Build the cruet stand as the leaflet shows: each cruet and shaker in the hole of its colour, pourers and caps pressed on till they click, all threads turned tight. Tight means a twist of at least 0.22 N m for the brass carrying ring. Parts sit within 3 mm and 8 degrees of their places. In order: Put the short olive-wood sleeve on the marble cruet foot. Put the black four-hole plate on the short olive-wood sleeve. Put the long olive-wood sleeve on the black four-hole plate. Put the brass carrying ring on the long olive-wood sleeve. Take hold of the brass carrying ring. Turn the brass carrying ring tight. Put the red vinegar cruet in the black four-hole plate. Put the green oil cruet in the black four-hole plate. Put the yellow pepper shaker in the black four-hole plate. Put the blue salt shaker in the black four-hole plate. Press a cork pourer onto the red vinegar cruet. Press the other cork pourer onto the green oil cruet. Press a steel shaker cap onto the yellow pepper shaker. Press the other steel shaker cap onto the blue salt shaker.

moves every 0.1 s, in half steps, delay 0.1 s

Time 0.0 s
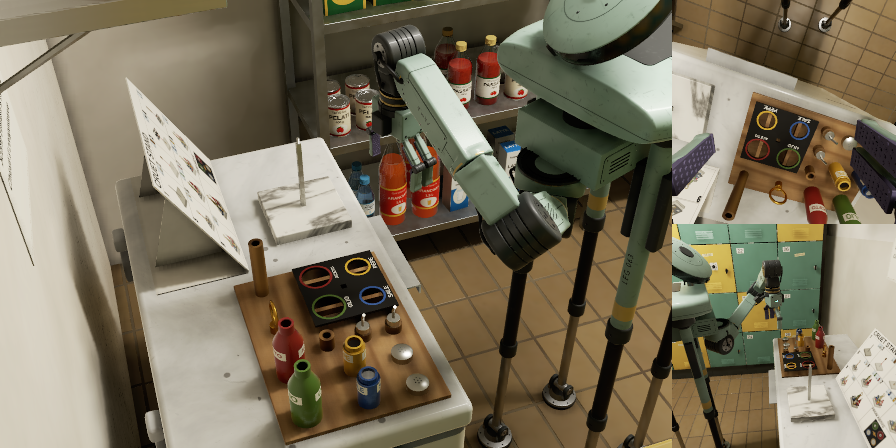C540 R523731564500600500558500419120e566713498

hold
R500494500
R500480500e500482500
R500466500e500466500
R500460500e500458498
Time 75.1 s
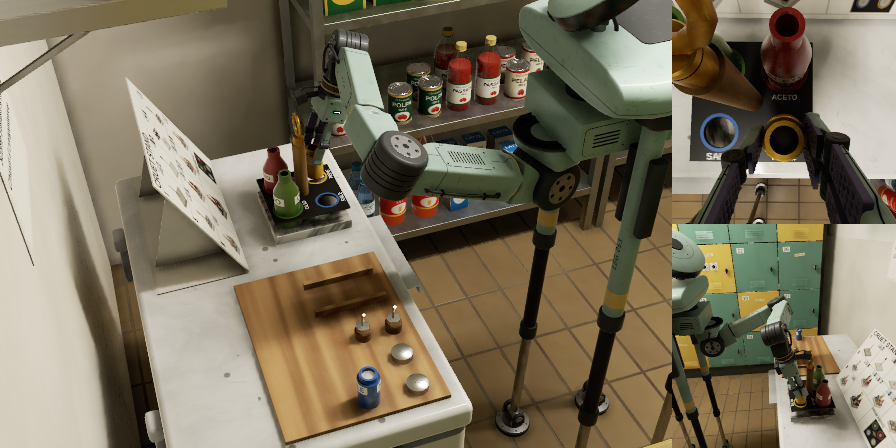C540 R482764630468594489470500595039e520716548

R502524500
R500534500
R500540500
R500534500
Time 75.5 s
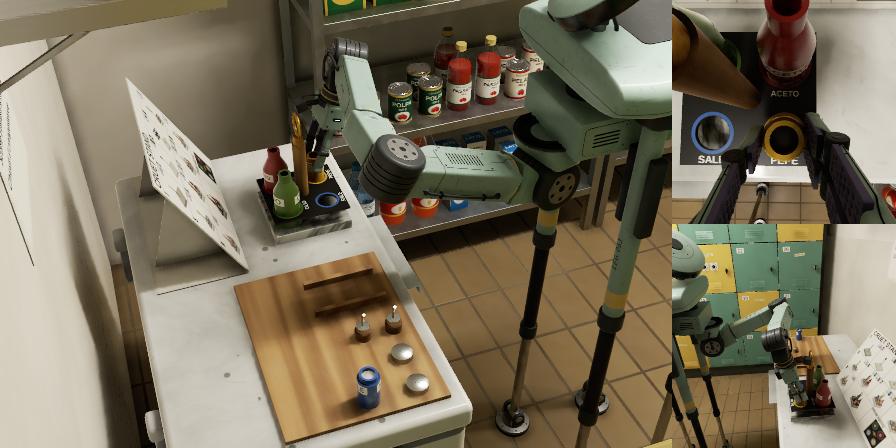C540 R482771630468594489470501595039e519719548

R500524500
R500512500
hold
R500500500
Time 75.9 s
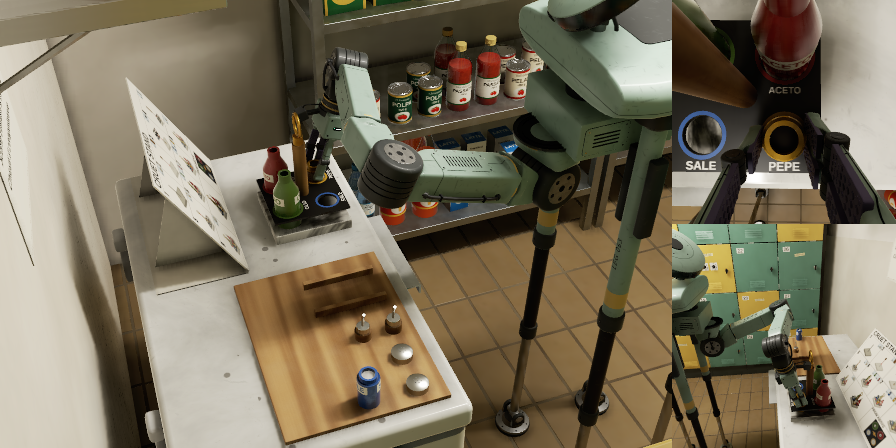C540 R482774630468594489470501595039e519720548

hold
R500500500500500500515
hold
hold
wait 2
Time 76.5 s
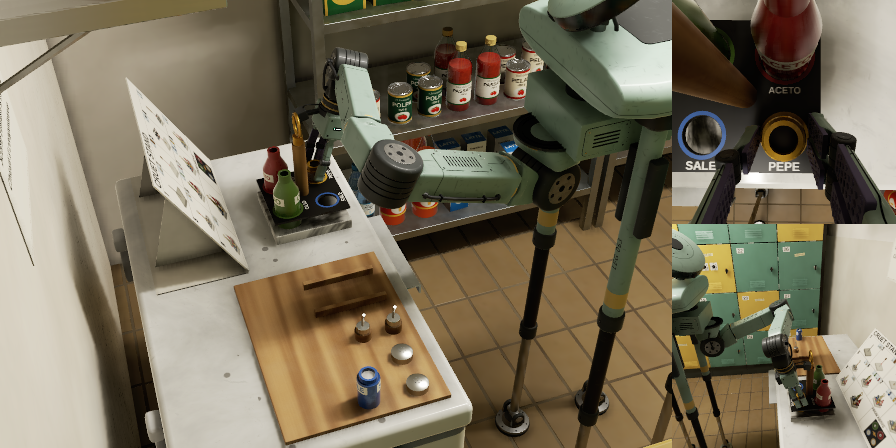C540 R482774630468594489470501595053e519720548

hold
R502496500
R508480503
R514460499
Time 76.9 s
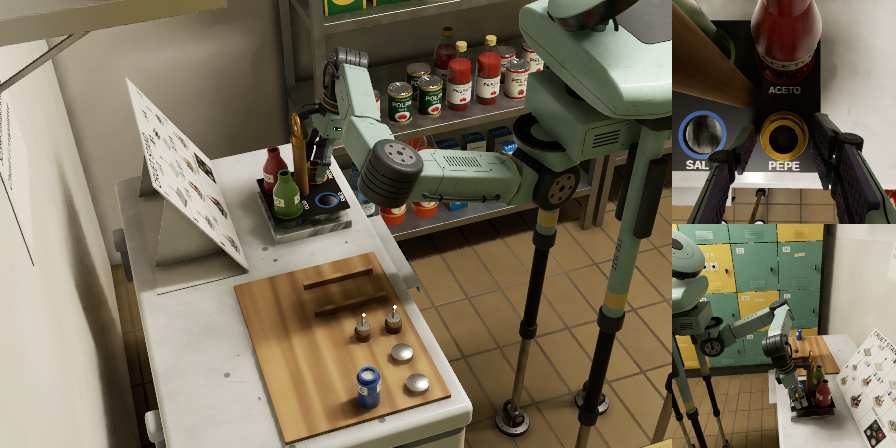C540 R483773630468594489470501595054e519720548

R524444478500500500503
R532434451
R536446411e551494420
R534466383
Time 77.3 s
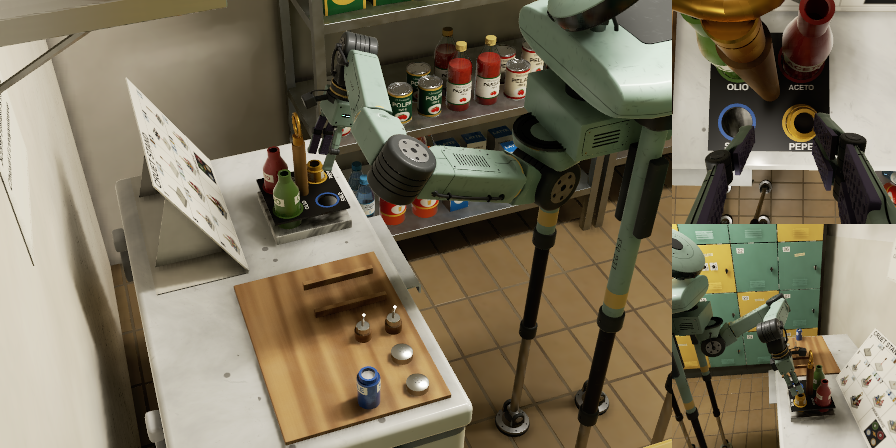C540 R489761620468594489470500595057e526715539

R530482366
R528488362
R528494362
R526496362e619520406
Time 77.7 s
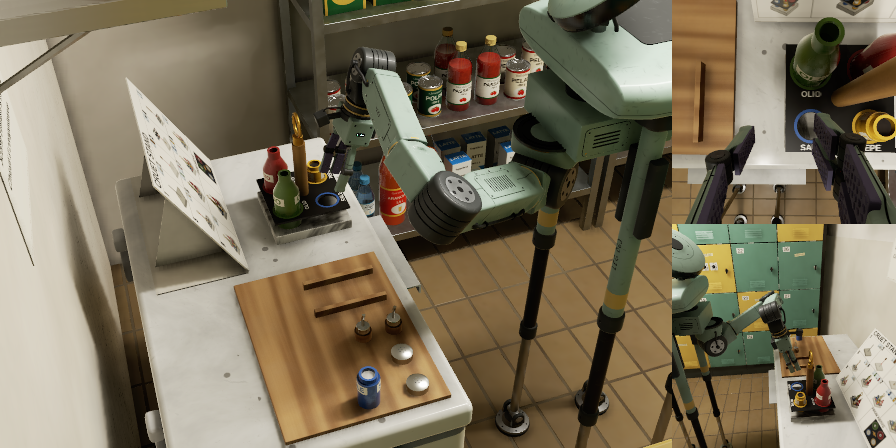C540 R495758593468594490470500595057e545721516

R524498362e628520417
R524498362e639510432
R524498366e631520445
R524498366e632518459
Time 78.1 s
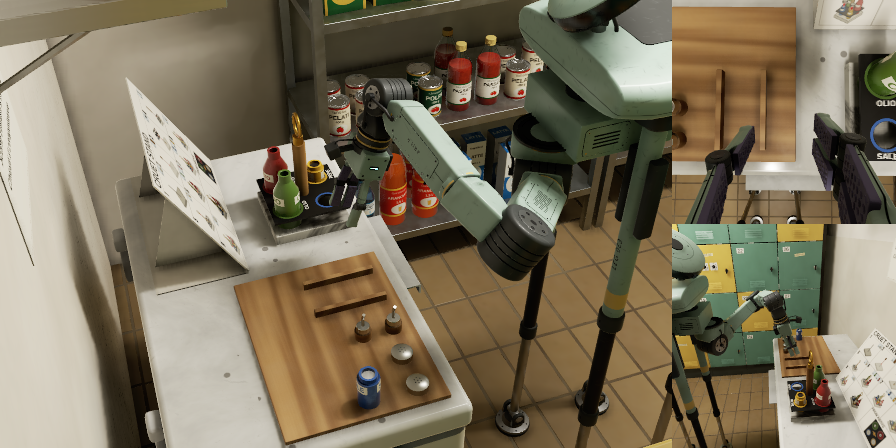C540 R500757564468594490470500595057e572725501

R524498362500500500500e629522471
R524498362e614530480
R522498363
R522500361
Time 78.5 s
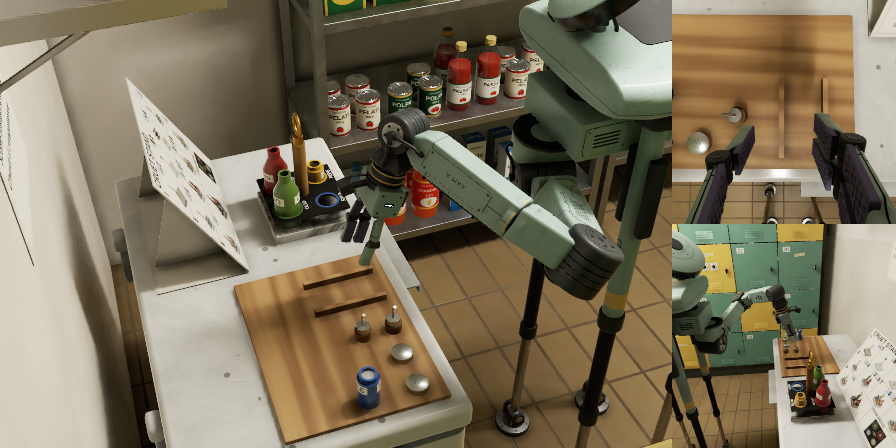C540 R506757535468594490470500596057e597732496

R522500363
R522502363
R520506363
R516514369
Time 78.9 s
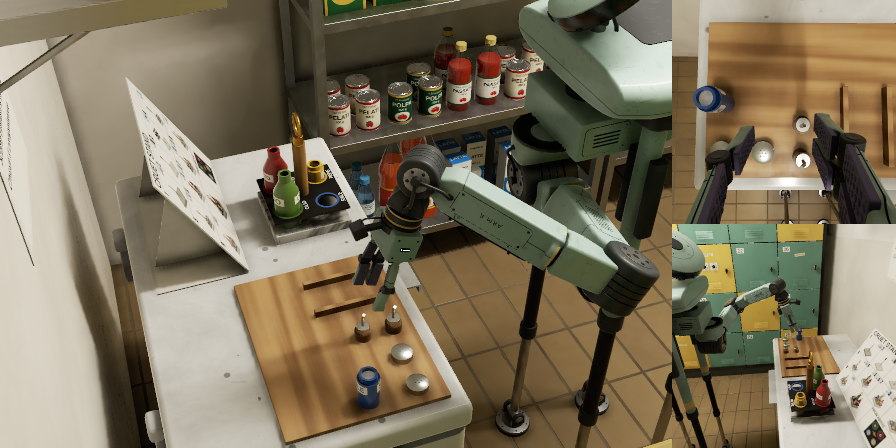C540 R510757507468594491470500596057e609740496

R511526380
R503536400
R496540435
R489538469
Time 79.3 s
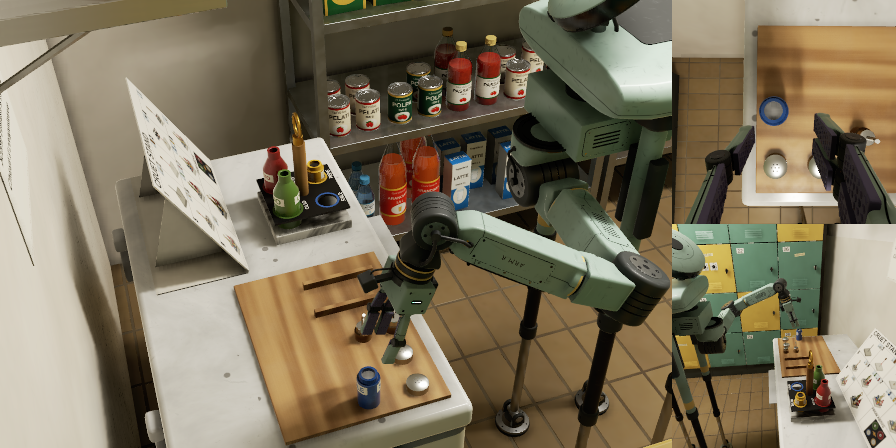C540 R512764485468594491470499595057e613745496

R491524493
hold
hold
hold
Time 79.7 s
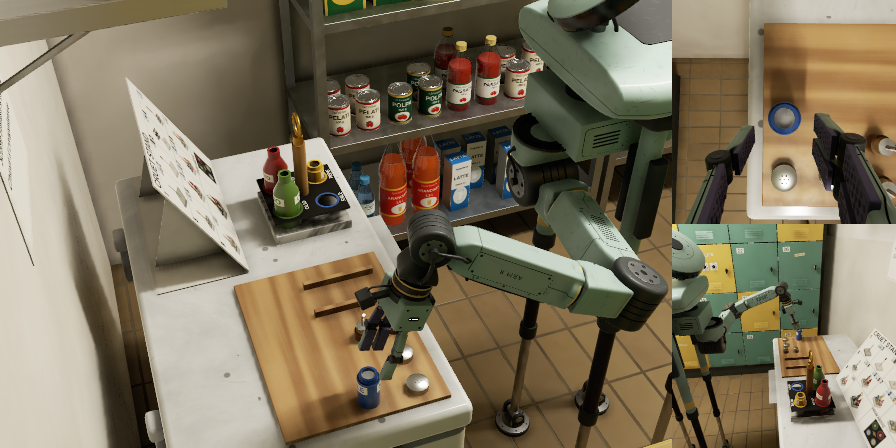C540 R511767485468594490470500595057e612747496

hold
R492516499500500502500e492520497
R484532497e492526499
R480544496
R484546495
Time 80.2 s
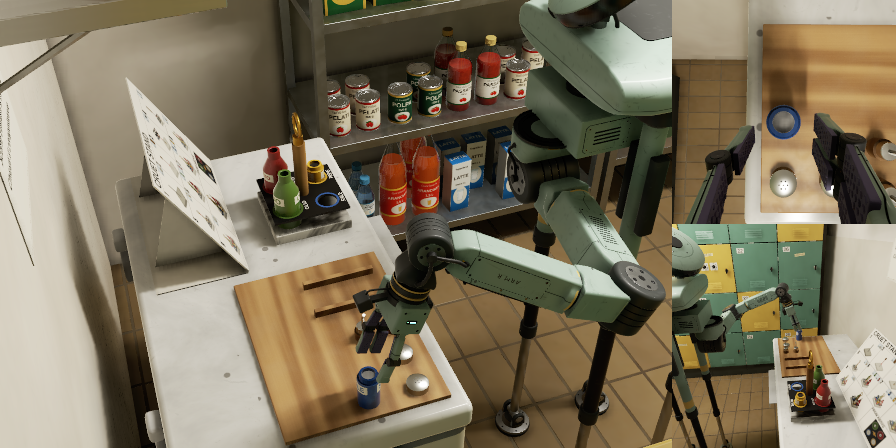C540 R509771484467594490470500595057e611751496

R486534495
R492528497500500500471
R496514500
hold
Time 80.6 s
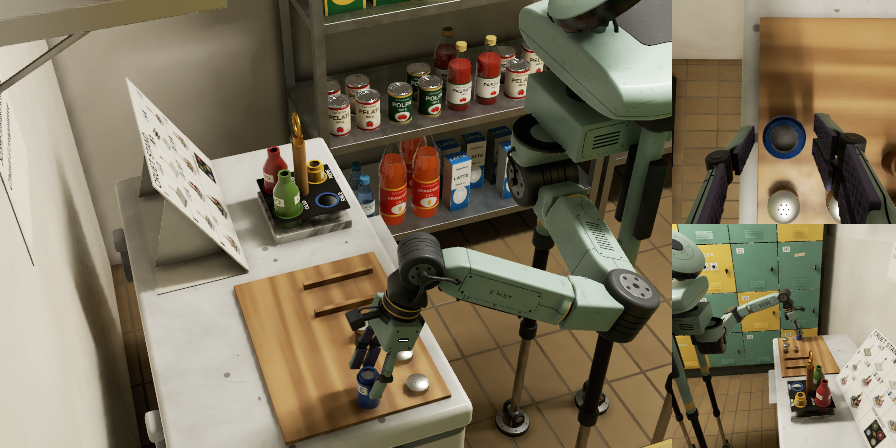C540 R506778483467594490470500595055e610754495

hold
hold
hold
hold
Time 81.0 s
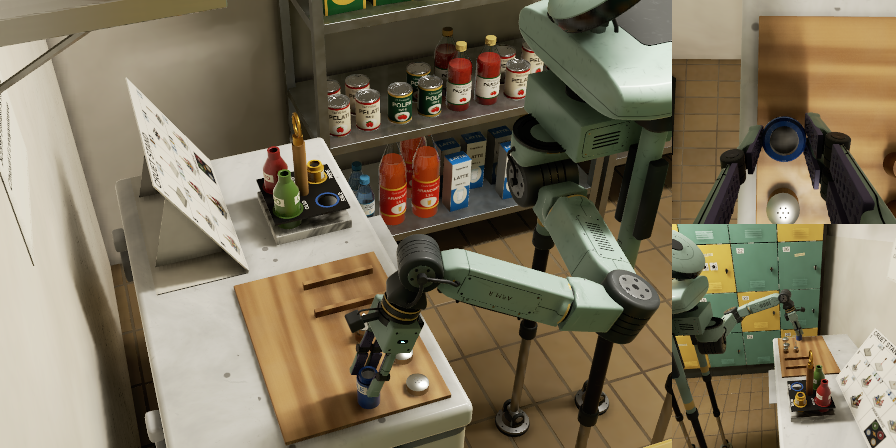C540 R506778483467594490470500595039e610754495

hold
R500498500
R500484500
R498468504
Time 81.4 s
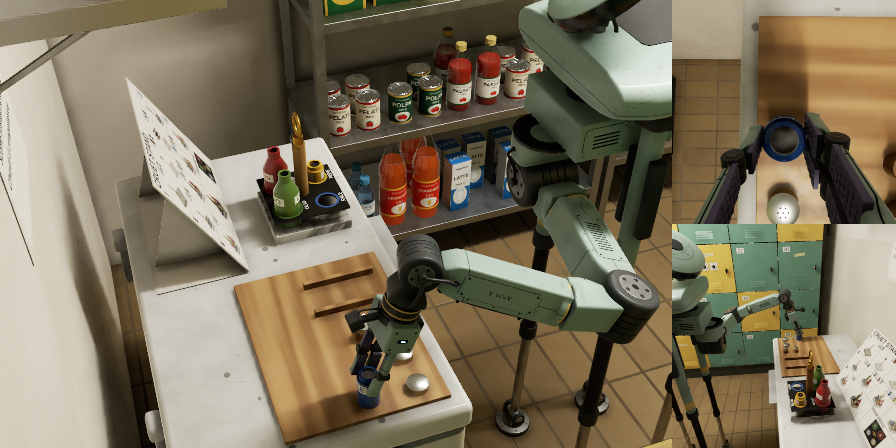C540 R506778483467594490470500595039e610753495

R496448522
R492434545
R487432579
R485442605
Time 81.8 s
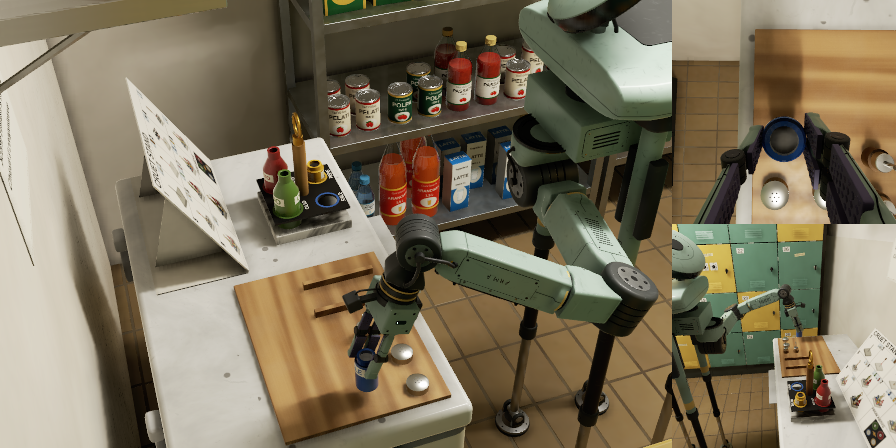C540 R505766490467594489470500595039e607745495

R481454623
R481464627e450462502
R482472635
R482478635
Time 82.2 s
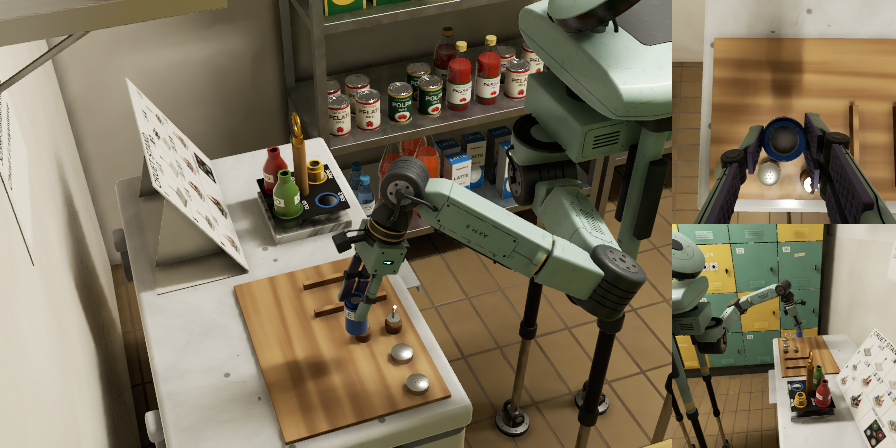C540 R501757515467594489470501595039e597736495

R482482633
R482486633
R482488635
R482490637e409452530
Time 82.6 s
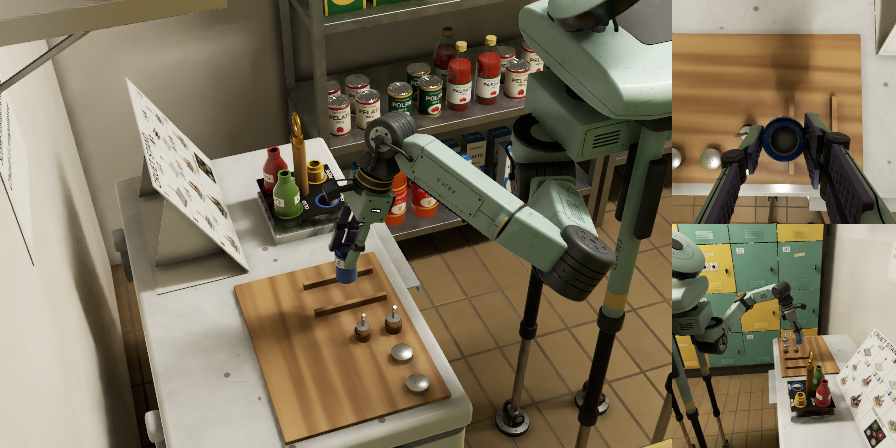C540 R497754543467594489470501595039e582726499

R482494637
R482498635
R482500633
R484502635e392474563
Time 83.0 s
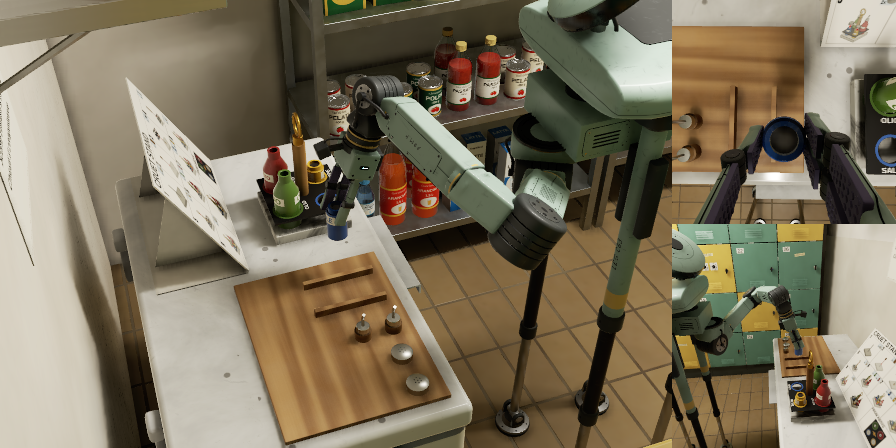C540 R494753572468594489470501595039e562714509

R482510633e383492570
R482518631e395490577
R484528611e407504572
R490536587e421526557
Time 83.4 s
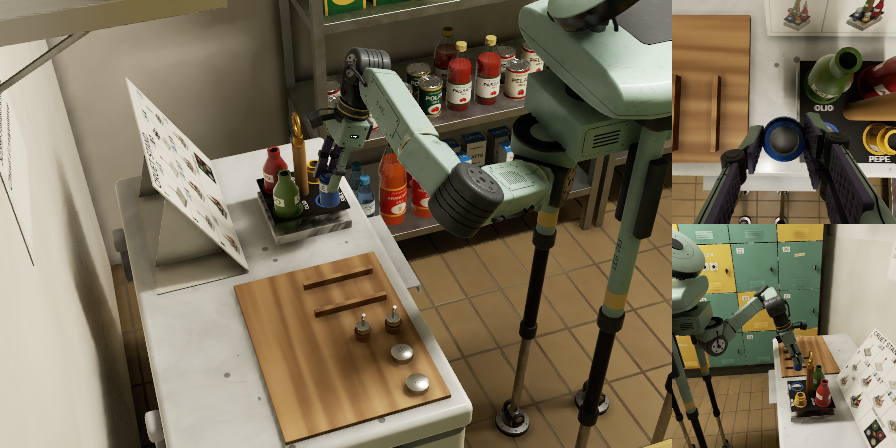C540 R490755599468594489470501595039e540713525

R492538549e451528532
R496534524
R499520508
hold
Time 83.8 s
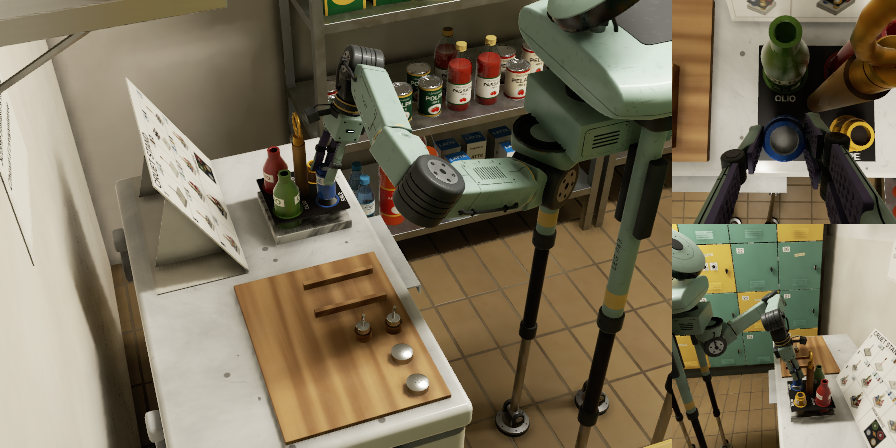C540 R489763609467594489470500595039e533717529

hold
hold
R500504498
R502508498
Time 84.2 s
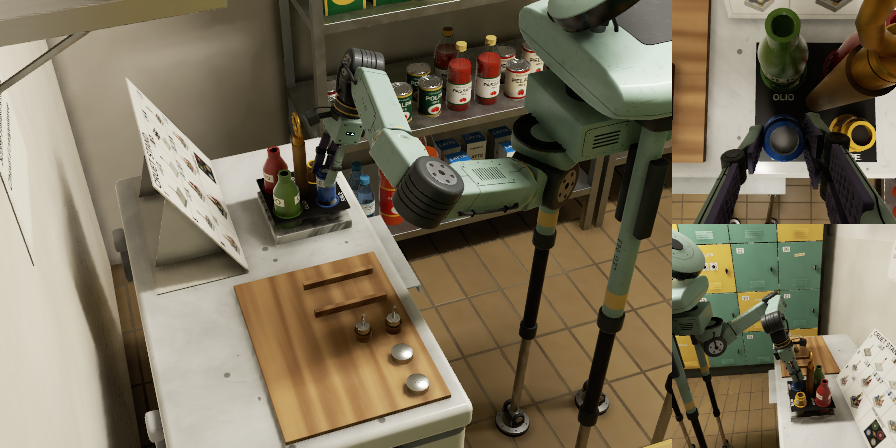C540 R489763609467594490470500595039e533717529

R502516498
R500524498
R500534500
R500540500
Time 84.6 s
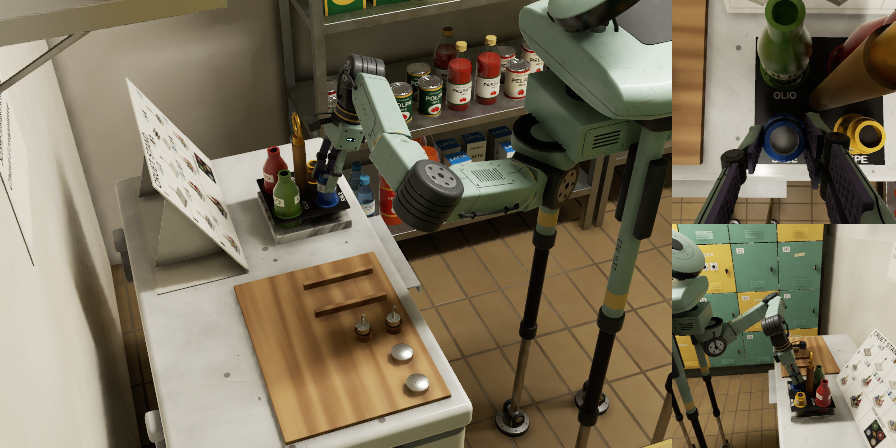C540 R489769609467594490470500595039e533719528

R500534500
R500524500
R500512500502500498500
hold
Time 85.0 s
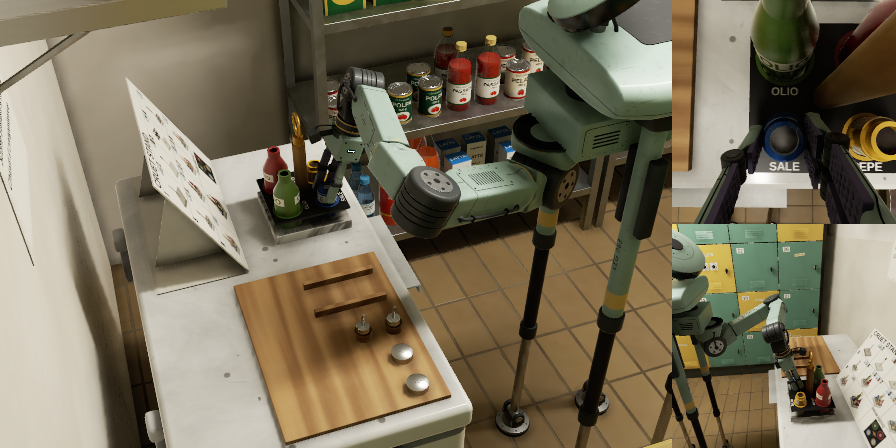C540 R489774609468594490470500595039e532721528

hold
hold
R500502500500500500515
hold
hold
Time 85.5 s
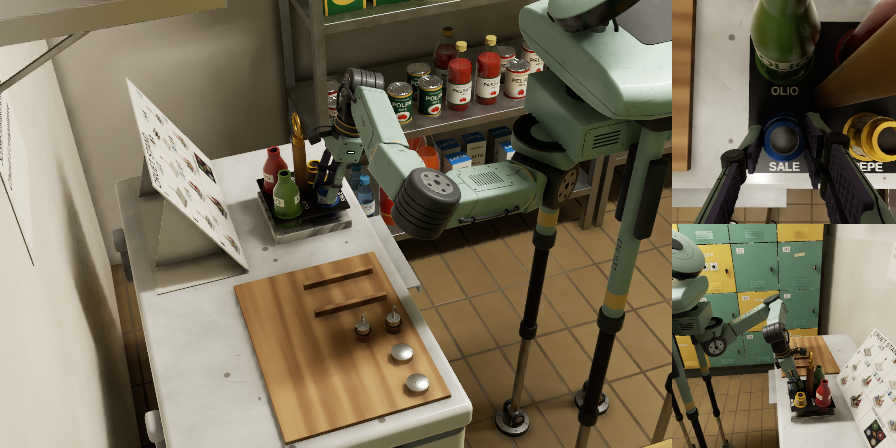C540 R489774609468594490470500595040e532721527

R500500500
hold
hold
R504488500500502500500
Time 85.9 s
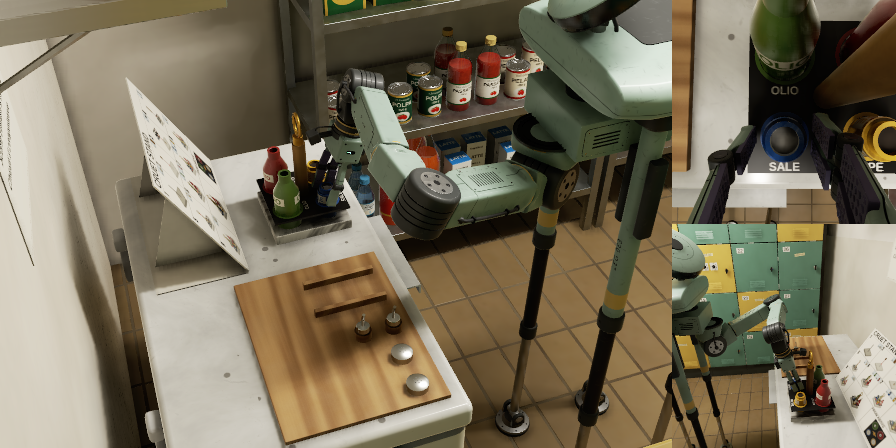C540 R489774609468594490470499595054e532721527

R510470503500504500500
R519452492500524498488
R523442470501556494500e539524449
R525446444499582490500e551556426
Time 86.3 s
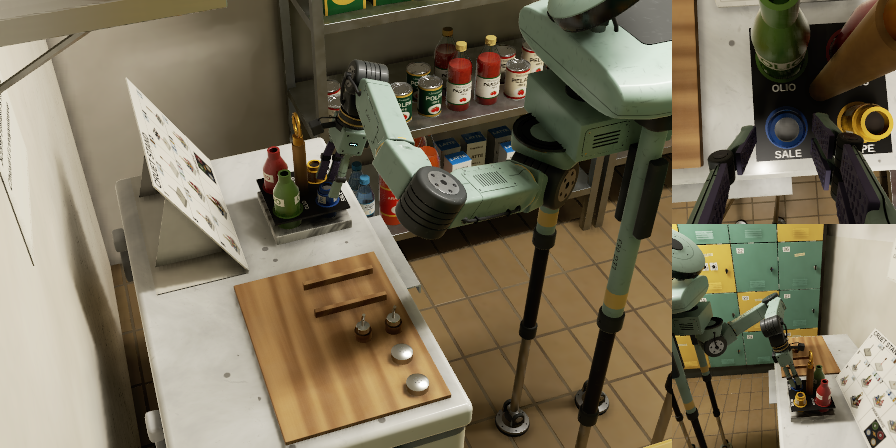C540 R492765606468595497489500599049e537722522

R523458424499594490500e559574423
R520470409497598490500e573558428
R519478399495596490500e582532439
R517484397493594489500e587498451
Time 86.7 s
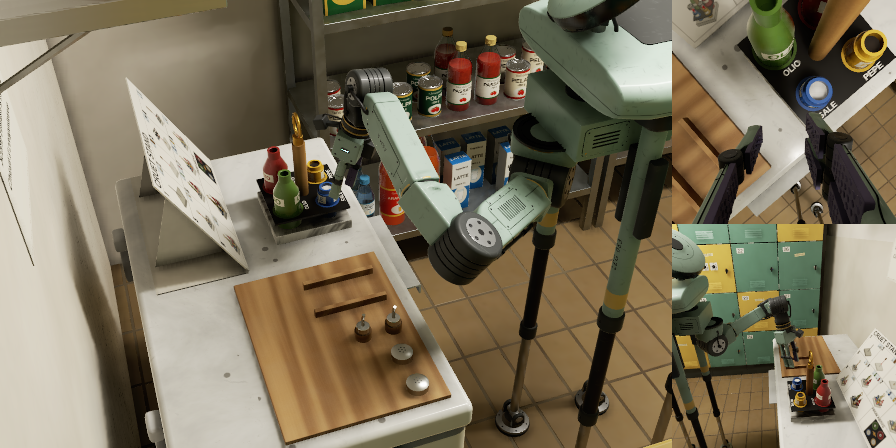C540 R497758588479597514554500584042e551733508

R515488393493594491500e582486463
R514492391491594493500e577470475
R514496391490594495500e574458484
R512500391488594497500e565456492
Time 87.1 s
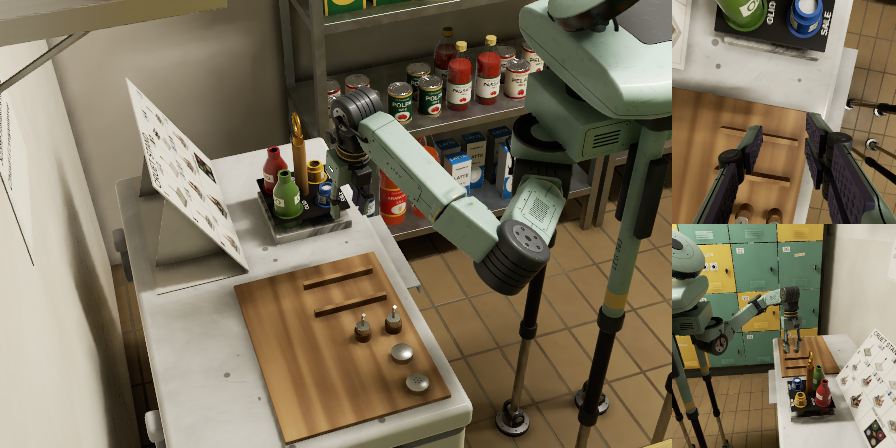C540 R500756566495598517595500531042e568728502

R510502388488594499500e555466495
R510506390488594501500e547474496
R509510394490594503500e542478498
R509518394490598505500e543488496
